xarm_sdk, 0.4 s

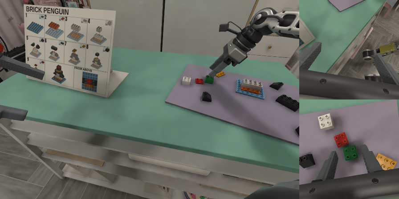R 475 -472 64, 33 33 -88, 72 -70 0, 49. L 413 100 181, -8 -78 -62, -99 16 -7, 110. Base. Camera 117 -33 354, 68 -30 -67, -40 -92 0
right.set_servo_cartesian([474.8, -471.6, 64.2, 179.9, -27.9, 45.7])
right.set_gripper_position(381)
left.set_servo_cartesian([413.5, 99.8, 181.2, -173.5, -51.6, -104.0])
left.set_gripper_position(850)
base.move(0.0, 0.0, 0.0)

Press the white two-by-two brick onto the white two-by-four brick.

right.set_servo_cartesian([476.4, -470.2, 63.0, 179.8, -27.9, 48.2])
left.set_servo_cartesian([413.4, 99.6, 181.2, -173.5, -51.7, -104.1])
